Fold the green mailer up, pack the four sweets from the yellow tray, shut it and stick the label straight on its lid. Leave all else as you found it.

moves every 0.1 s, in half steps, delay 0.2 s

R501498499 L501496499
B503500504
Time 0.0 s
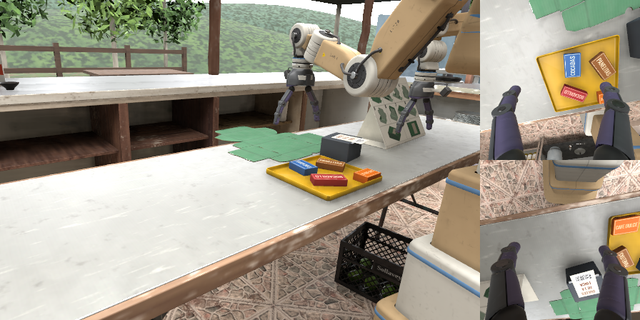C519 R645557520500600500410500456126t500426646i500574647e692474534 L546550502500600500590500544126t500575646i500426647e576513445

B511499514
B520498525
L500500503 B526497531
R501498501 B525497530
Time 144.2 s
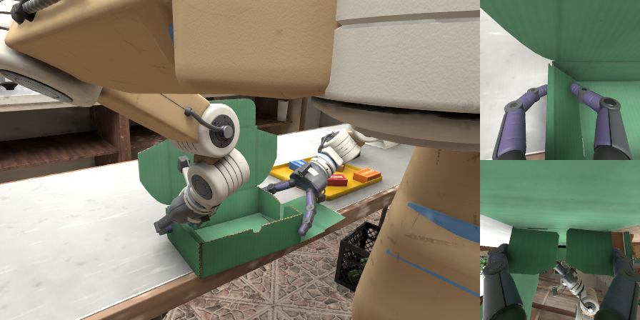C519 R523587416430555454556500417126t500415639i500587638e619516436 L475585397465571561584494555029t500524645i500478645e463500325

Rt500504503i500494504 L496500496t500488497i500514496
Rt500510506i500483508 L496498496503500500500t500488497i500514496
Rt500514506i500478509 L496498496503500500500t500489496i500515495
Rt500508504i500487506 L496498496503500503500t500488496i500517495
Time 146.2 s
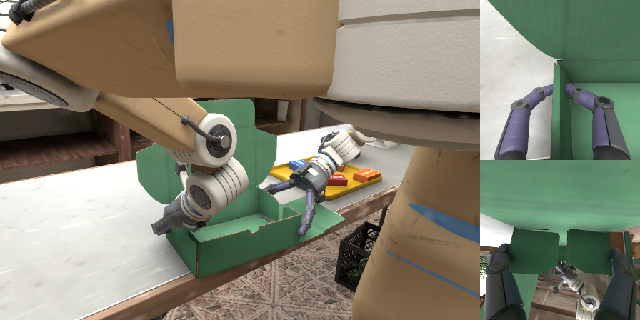C519 R523587416430555454555500417126t500415640i500587639e619516436 L472585397460567563584498555013t500516645i500486645e463501325

L496522499501500510500t500489496i500518493
L496524499503500506500t500490497i500517494
L496526496
L496526496t500490497i500517494
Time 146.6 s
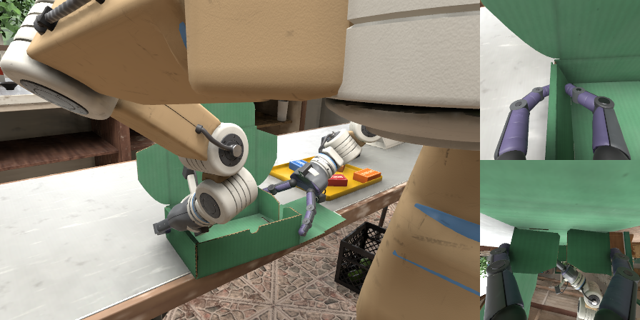C519 R523587416430555454556500417126t500415640i500587639e619516435 L473586397455562564584504554014t500515644i500485645e466503327

L496528496
L496526496t500490497i500516494
L497526494
L496528496
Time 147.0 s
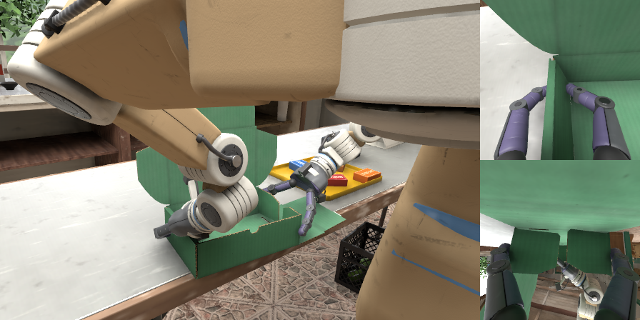C519 R523587416430555454556500417126t500415640i500587639e619516435 L473588397455561565584504554016t500517645i500484645e467504328

L496522493
L496522493
L496522493
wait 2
L494508494493500499500t500480492i500528487
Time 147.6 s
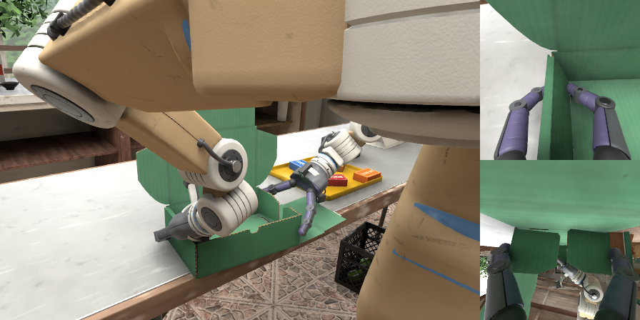C519 R523587416430555454555500417126t500415640i500587639e619516435 L473590397455561565584504554018t500518645i500483645e467505329

L494494494487500496500t500470485i500541475
L494488494487500496500t500468483i500543472
L499482496493500496500t500470483i500541472
L504482496499500493500t500476486i500538474
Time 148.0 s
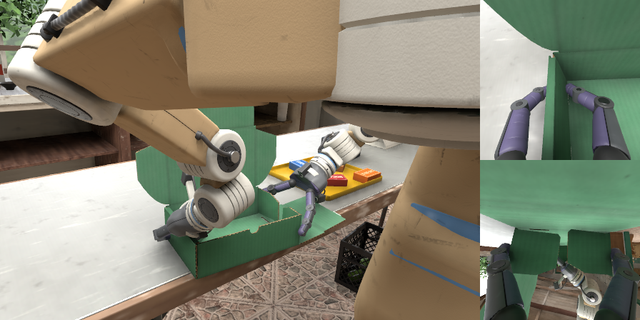C519 R523587416430555454556500417126t500415640i500588638e619516435 L472590397457566561584505554005t500511643i500489644e467504328

Rt500501500 L504486499504500490500
L501494499509500489500t500478488i500535477
L500496497510500487500t500483492i500530483
L501496496507502487500t500480489i500533479
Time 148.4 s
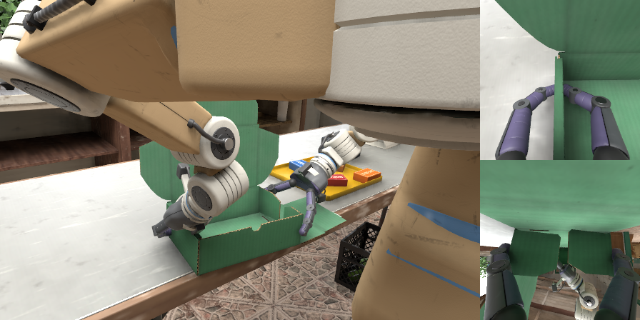C519 R523587416430555453556500417126t500415640i500588638e620516436 L472587397459568561584502554002t500509643i500490644e465502326

L501494496507502487500t500477486i500537475
L503494497509500489500t500475484i500538473e483504477
L500496497507500490500e485512476
hold
